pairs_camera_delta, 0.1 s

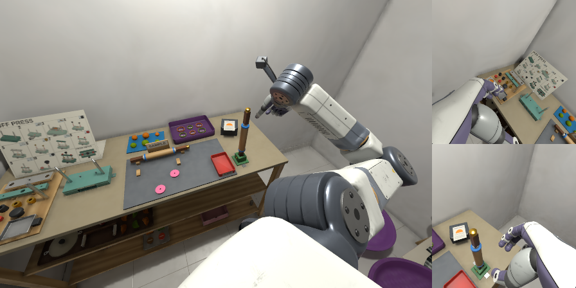R 175 -118 584, -34 40 85, 74 -46 50, 40, tips 15 19 124, 24 74 125, 6 74 125, -10 40 66, -21 39 59. L -564 179 186, 17 -11 98, 98 -8 -18, 96, tips 15 12 123, 21 -106 124, 4 -106 125, -13 -107 122, -28 -104 102. Base. Head -49 42. Camera 724, 0 -74 -67

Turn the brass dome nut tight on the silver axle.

done
